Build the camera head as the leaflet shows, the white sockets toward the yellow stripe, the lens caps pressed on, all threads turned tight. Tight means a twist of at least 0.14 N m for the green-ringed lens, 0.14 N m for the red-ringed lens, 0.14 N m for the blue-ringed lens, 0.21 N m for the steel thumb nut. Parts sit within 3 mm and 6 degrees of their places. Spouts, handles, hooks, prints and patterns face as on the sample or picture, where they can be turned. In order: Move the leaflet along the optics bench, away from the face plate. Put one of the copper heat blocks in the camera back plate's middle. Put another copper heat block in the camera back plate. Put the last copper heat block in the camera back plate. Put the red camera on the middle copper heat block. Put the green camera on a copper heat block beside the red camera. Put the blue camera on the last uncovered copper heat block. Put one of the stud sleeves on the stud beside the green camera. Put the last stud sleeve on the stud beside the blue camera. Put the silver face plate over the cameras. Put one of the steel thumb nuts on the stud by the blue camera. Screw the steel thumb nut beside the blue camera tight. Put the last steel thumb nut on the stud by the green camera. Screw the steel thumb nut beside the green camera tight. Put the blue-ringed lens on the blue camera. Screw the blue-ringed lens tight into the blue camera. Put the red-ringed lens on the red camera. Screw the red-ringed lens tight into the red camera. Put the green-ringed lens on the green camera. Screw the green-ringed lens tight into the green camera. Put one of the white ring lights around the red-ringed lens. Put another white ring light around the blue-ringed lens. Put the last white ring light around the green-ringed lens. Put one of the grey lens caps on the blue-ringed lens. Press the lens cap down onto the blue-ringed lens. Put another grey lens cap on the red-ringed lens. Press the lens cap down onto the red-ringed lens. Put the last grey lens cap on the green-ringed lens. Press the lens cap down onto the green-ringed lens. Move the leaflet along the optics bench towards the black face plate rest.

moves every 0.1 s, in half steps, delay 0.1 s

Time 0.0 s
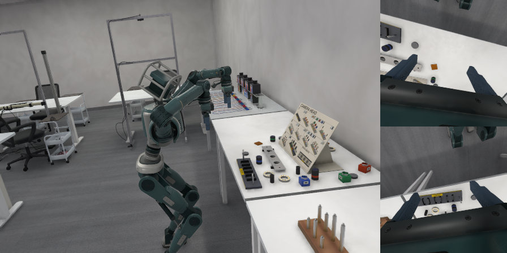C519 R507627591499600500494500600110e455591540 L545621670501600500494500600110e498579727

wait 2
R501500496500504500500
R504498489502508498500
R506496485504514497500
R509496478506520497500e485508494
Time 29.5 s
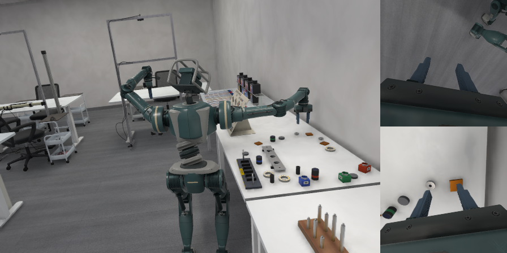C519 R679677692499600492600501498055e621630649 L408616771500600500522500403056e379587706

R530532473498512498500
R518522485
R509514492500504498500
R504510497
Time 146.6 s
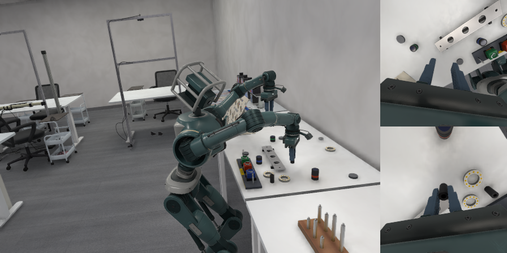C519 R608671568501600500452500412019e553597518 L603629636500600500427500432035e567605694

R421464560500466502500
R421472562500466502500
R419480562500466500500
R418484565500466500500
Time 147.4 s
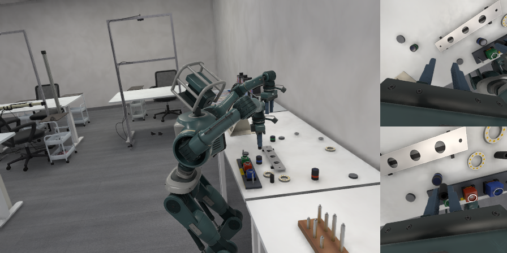C519 R574663594501600500498500400019e548586525 L603629636500600500427500432035e567605694

R425506559500470500500
R434508552500474500500
R453510536500482502500
R471510523500488502500
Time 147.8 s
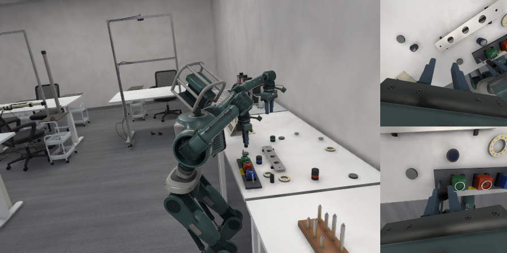C519 R557664606501600499521499402019e546584536 L603629636500600500427500432035e567605694

R486510513502492500500
R495508505502496500500
R498506500
hold
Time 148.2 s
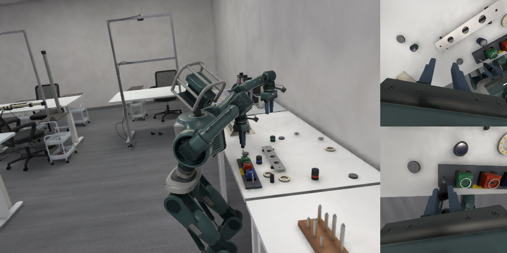C519 R555666608500600501525500403019e547585537 L603629636500600500427500432035e567605694

hold
hold
R502510500
R502518498
R500518498
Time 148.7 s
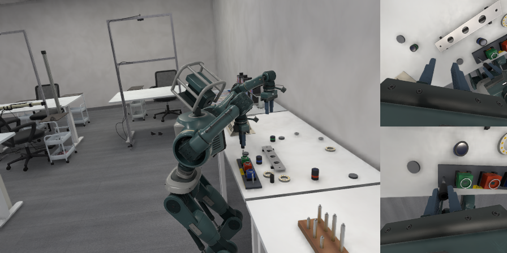C519 R555668608500600500525500403019e547585537 L603629636500600500427500432035e567605694

R500512500
hold
hold
hold
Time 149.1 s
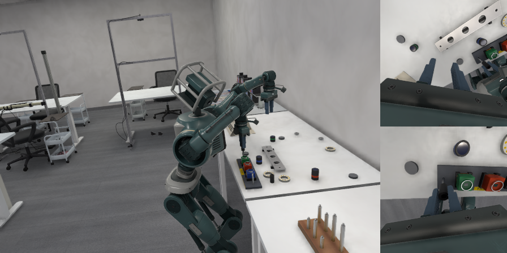C519 R555670608500600500525500403019e547586538 L603629636500600500427500432035e567605694

R500512500
R500524500
R500522500
R500514500
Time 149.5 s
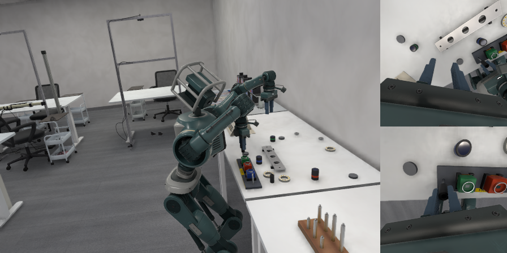C519 R555673608500600500525500403019e548587538 L603629636500600500427500432035e567605694

hold
hold
hold
R500516500
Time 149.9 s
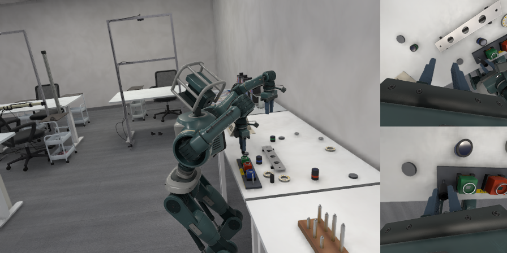C519 R555674608500600501525500403019e548587539 L603629636500600500427500432035e567605695

R502534500
R502540500
R500536500
R500530498
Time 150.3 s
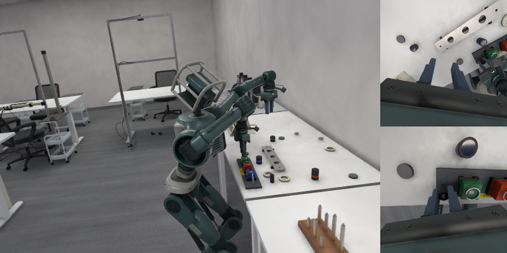C519 R555681608500600500525500403019e550590540 L603629636500600500427500432035e567605695

R500522500
R500514500
R500508500
hold
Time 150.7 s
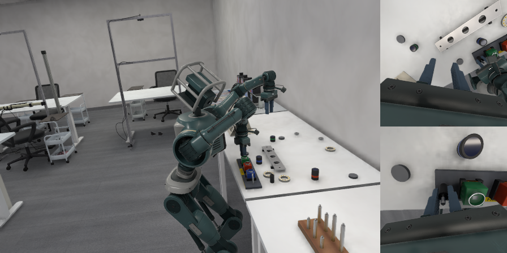C519 R555685608500600501525500403019e551592542 L603629636500600500427500432035e567605694

hold
R500500500
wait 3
R500500500500500500511
hold
hold
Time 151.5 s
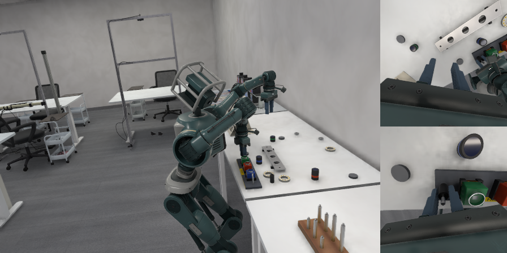C519 R555685608500600500525500403027e551592542 L603629636500600500427500432035e567605695

hold
R500490500
R500464500
R501440492500502500500
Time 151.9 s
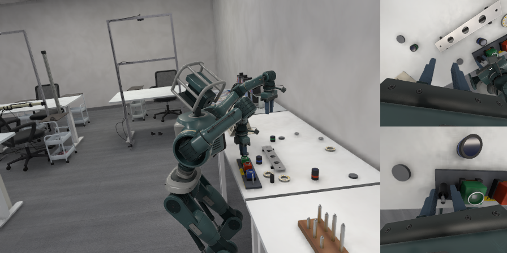C519 R555683608500600500525500403030e551591542 L603629636500600500427500432035e567605694

R502426473500508500500
R502424451500514500519
R505432430500520500500
R506438418500524502500 L498502490
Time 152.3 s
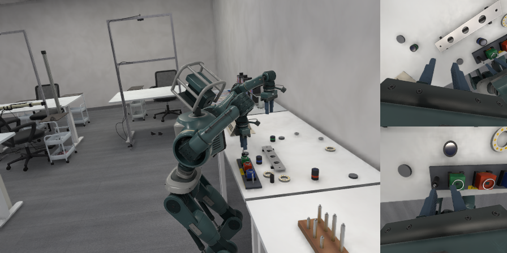C519 R556667600501600501517500402035e547584532 L603629636500600500427500432035e567605694

R508440414500526502500 L492504465500504500500
R507442412500526502500 L485512438500508500500
R509442411498524500500 L480526418500512500500
R512442413498524500500 L479536408500512500500
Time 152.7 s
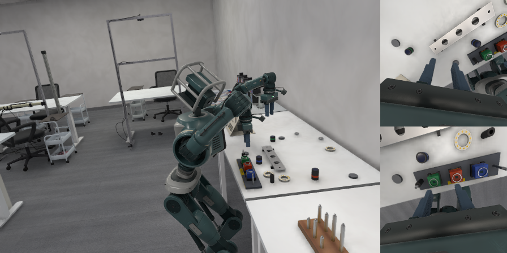C519 R558654581500600501498501400049e538578512 L601632626500600500424500435035e570603691

R514444413500526502500 L478540404500512500500e533480446
R516444412500526502500 L478544404500512500500e534480437
R518444412498524500500 L476544405500512500500e535486433
R518446412498524500500 L476546407498512500500e535492429
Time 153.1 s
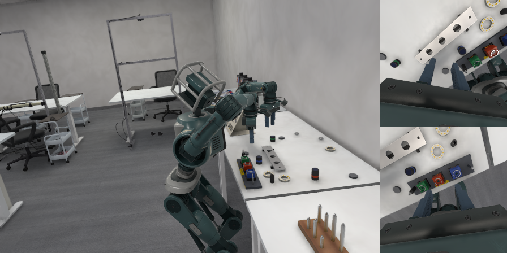C519 R561641561500600501478501402049e527577496 L596641605500600501418501443035e578599678

R520448412500526500500 L478546406498512500500
R524448413500526500500 L480548406498512500500
R526450413498524500500e465504471 L480548406498512500500
R528452412498524500500e470504477 L479548408498512498500
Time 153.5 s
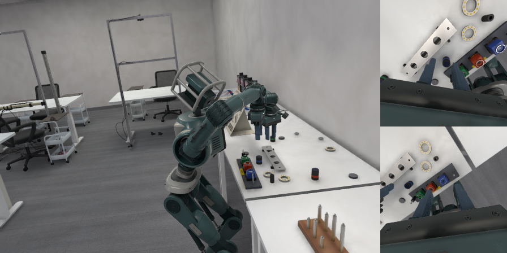C519 R567628539500600500458500409049e515578483 L590653581499600501413500452035e587598656

R532454412500526500500e478506479 L479550410500512498500
R536456411500526500500e486506486 L480550408500512500500
R538460411498524500500e495504493 L480552408498512500500
R542464412498524500500e504504497 L479552414498512500500
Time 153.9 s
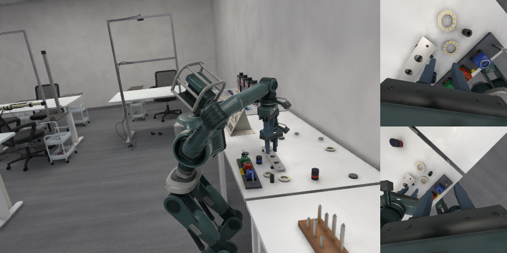C519 R574619522500600500443500418049e512579480 L586663563500600501409500459035e590601640

R548468413500526500500 L482550420498512498500
R551476418500524500500 L487546433500510498500
R553486426498522500500 L490534455500506500500
R549496441498520500500 L494522475498504500500
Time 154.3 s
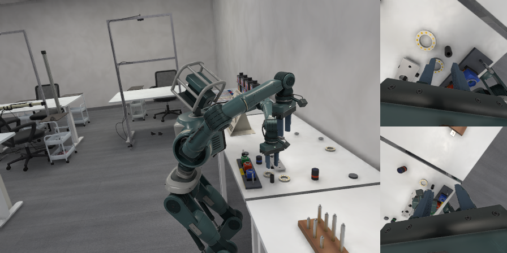C519 R584613503500600501428500430049e515581480 L582673547500600501406500466035e590607622

R536506461498514498500 L498514490
R523512480500508498500 L499508496500502500500
R511510492
R506508497 L500500500
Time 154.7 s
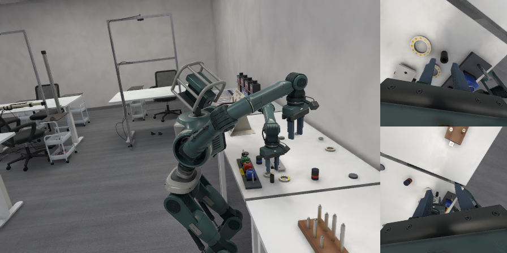C519 R591614496500600500422500437049e520582482 L581676544500600500405500468035e589609618

R502504500498500500500
hold
hold
L500524500
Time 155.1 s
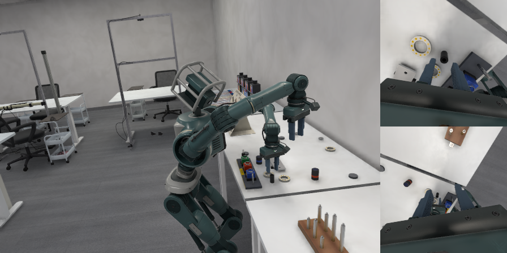C519 R592615495500600500422500438049e521583482 L581676544500600500405500468035e589609618

L498546498
L498546498
L500534498
L500522500
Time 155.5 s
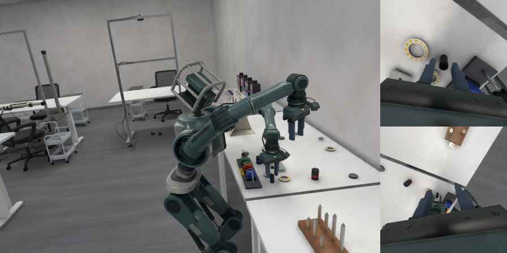C519 R592615495500600500422500438049e521583482 L581685544500600500405500468035e590613617

L500512500
hold
L500502500
L500500500500500500465
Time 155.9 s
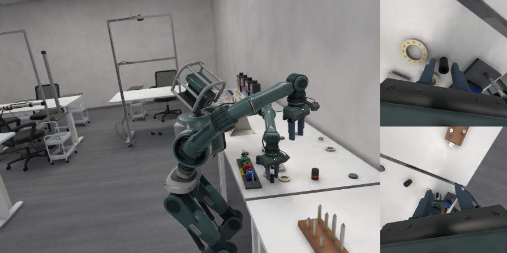C519 R592615495500600500422500437049e521583482 L581687544500600500405500468035e590614617

hold
hold
hold
hold
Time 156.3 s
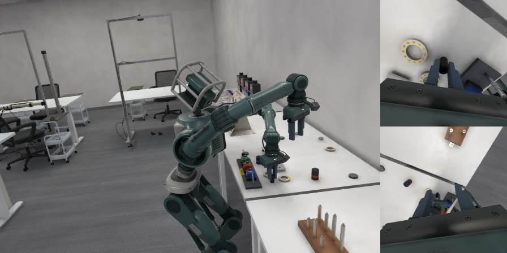C519 R592615495500600500422500437049e521583482 L581687544500600500405500468018e590614617

hold
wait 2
L498472500500498500500
L496440499500494500500
L483418495500490500500e486452502
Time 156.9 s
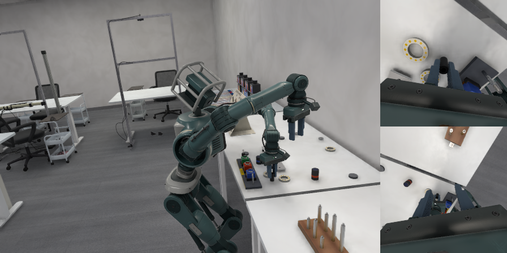C519 R592615495500600500422500437049e521583482 L581682544500600500406500467017e590613617

L466412491500488500500e481448495
L444420483500488500500e475450484
L427438478500488500500
L419464475500488500500
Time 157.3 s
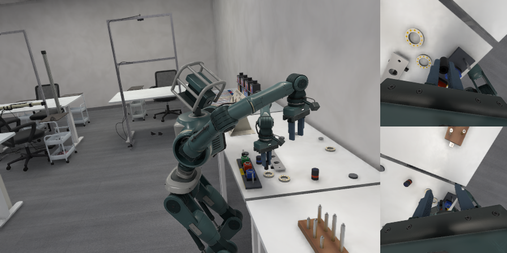C519 R592615495500600500422500437049e521583482 L569663541500600500409500457017e584600614

L423488476500488500500
L444506483500492500500
L468514491500496502500
L485514496500496502500
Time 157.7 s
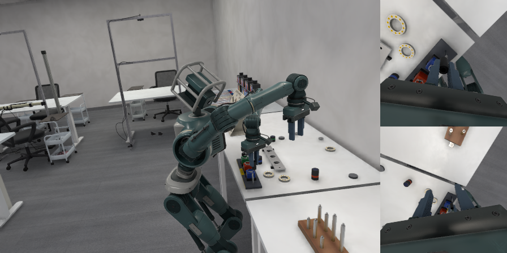C519 R592615495500600500422500437049e521583482 L557663537500600500412500452017e581598608

L496510499
L498506500
L500502500
hold
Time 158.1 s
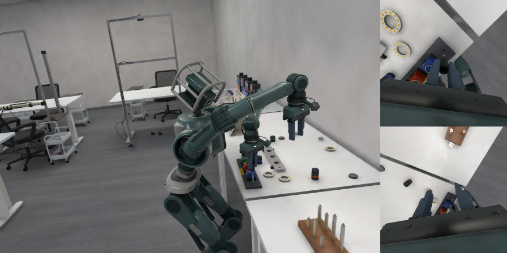C519 R592615495500600500422500437049e521583482 L556664537500600500413500451017e580598607

hold
L500512500
L498522500
L498518500
L500510500
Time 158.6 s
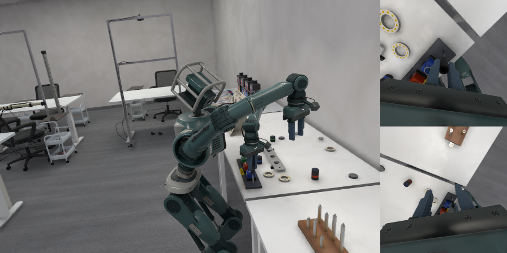C519 R592615495500600500422500437049e521583482 L555668537500600500413500451017e581600607

L500506500
hold
hold
hold
L500512500
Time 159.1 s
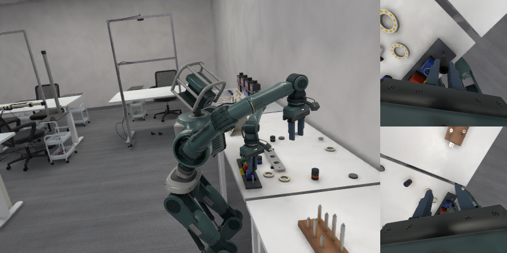C519 R592615495500600500422500438049e521583482 L555668537500600500413500451017e581600606

L500522502
L500520502
L500512500
L498506500498500500500
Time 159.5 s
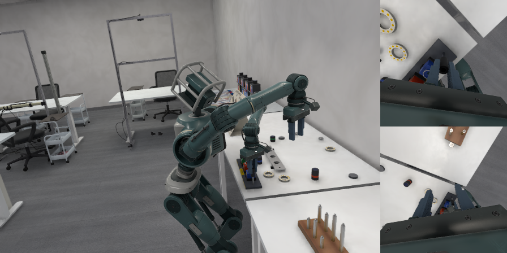C519 R592615495500600500422500437049e521583482 L556672537500600500413500451017e581602606

hold
hold
L500516500
L500534500
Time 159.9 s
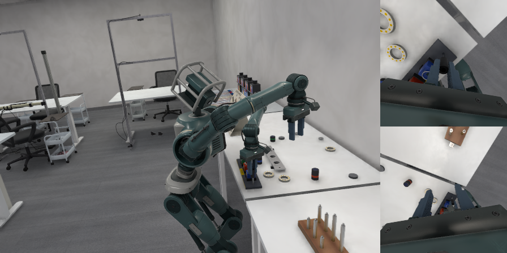C519 R592615495500600500422500437049e521583482 L555673537500600499413499451017e582603606

L500540500
L500538500
L500528500
L500520500
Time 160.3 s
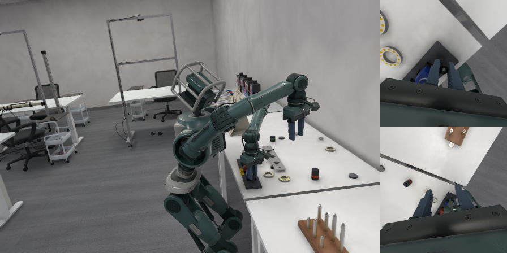C519 R592615495500600500422500437049e521583482 L555680537500600499413499451017e582606605

L500514500
L500508500
hold
hold
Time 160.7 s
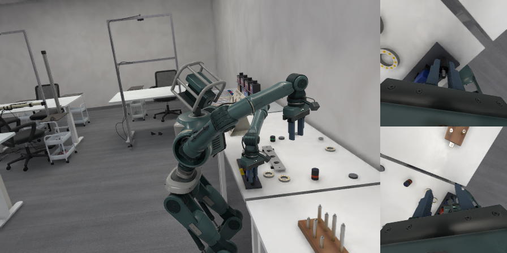C519 R592615495500600500422500437049e521583482 L555683537500600499413499451017e583607604

L500500500
hold
hold
hold
L500500500500500500512
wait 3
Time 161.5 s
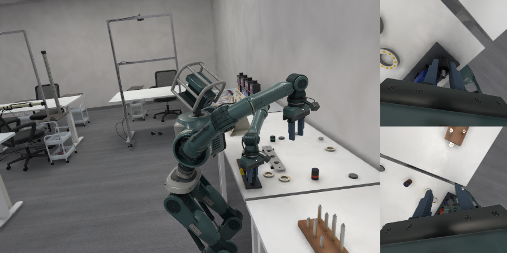C519 R592615495500600500422500438049e521583482 L555683537500600499413499451029e583607604

L500490500
L500466500
L505442505
L511426516500504500500
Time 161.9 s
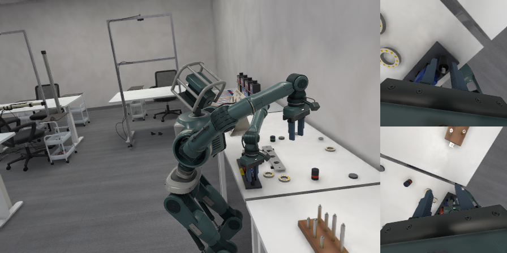C519 R592615495500600500422500437049e521583482 L555680537500600499413499451029e582605605

L520430535500510500540
L537456561500514500540
L550484581502518500537
L553500588502518500500
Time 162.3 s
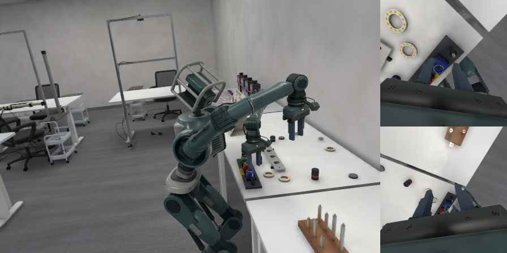C519 R592615495500600500422500437049e521583482 L560666545500600499410500457045e585599616

L553506588500518502500
L553510586500518502500
L553516586502518500500
L553518586502518500500e503518593
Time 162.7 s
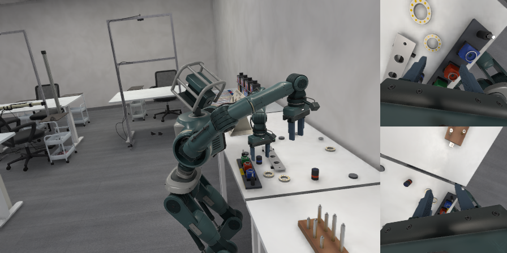C519 R592615495500600500422500437049e521583482 L574668567499600499404499472073e591604643

L551520587500518500500e495518592
L551522585500516500500
L551524585502516500500
L553526584502518500500
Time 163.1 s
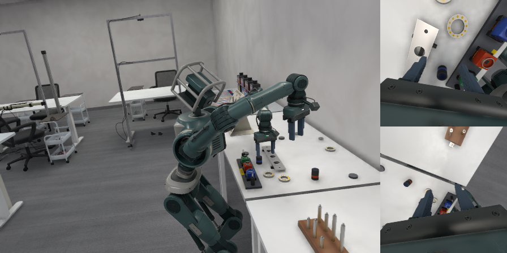C519 R592615495500600500422500437049e521583482 L584672584500600499401499483073e590607659

L550528579500518500500
L544530572500516500500
L534528559500512500500
L525522538500508498500
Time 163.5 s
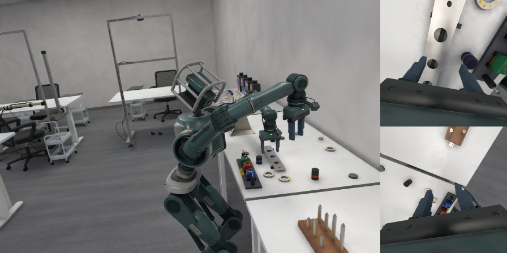C519 R592615495500600500422500437049e521583482 L596679603499600500400499497073e584616678

L514516522502506498500e492502513
L506510511
L505506503500502500500
hold
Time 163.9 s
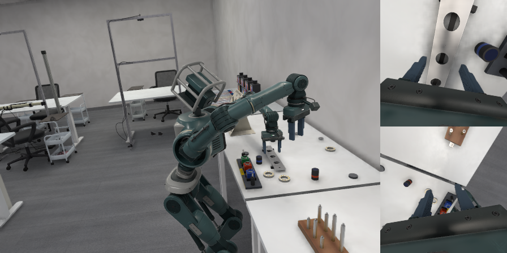C519 R592615495500600500422500438049e521583482 L599682607500600500400500501073e583616680

hold
hold
L502514498
L504530497
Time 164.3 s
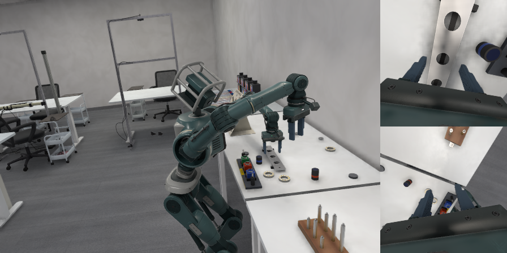C519 R592615495500600500422500437049e521583482 L599682608500600500400500501073e583617681

L502530498
L500520498
L500512500
L500508500
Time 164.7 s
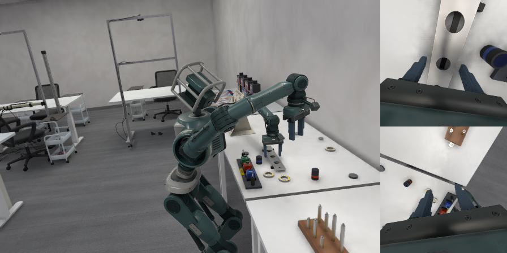C519 R592615495500600500422500437049e521583482 L600688607500600500400500501073e584619680

L500506500
L500502500
hold
L500500500500500500460
